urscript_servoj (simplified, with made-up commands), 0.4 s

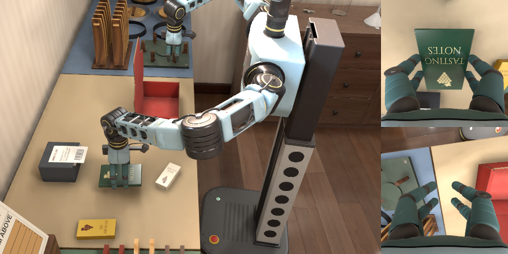R joints 117 66 -121 118 93 -83 -44, 418 -291 962, 0 -9 -100, -5 99 -9, 26, tips 19 -21 131, 19 21 131, -19 21 131, -19 -21 131. L joints 103 61 -122 96 94 -69 -46, 483 334 881, 1 0 -100, -20 98 0, 85, tips 19 50 131, 19 -51 131, -19 -51 131, -19 51 132. Torso joints 701. Base. Camera 198 1117 1803, 7 -75 -66, -99 -13 5
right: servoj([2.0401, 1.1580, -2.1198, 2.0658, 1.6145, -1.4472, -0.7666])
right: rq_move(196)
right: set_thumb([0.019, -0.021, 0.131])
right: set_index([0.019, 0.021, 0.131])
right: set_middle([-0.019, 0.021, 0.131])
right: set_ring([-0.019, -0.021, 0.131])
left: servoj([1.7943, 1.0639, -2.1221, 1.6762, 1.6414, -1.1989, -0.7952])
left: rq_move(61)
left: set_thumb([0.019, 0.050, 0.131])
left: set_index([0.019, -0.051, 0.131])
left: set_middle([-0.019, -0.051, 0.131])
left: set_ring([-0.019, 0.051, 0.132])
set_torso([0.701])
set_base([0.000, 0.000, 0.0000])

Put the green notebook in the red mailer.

right: servoj([2.0378, 1.1576, -2.1211, 2.0646, 1.6124, -1.4442, -0.7670])
right: set_ring([-0.019, -0.022, 0.131])
left: servoj([1.9389, 1.0857, -2.0722, 1.9058, 1.6753, -1.3506, -0.3882])
left: rq_move(95)
left: set_thumb([0.019, 0.042, 0.132])
left: set_index([0.019, -0.037, 0.132])
left: set_middle([-0.019, -0.037, 0.132])
left: set_ring([-0.019, 0.038, 0.133])
set_torso([0.702])
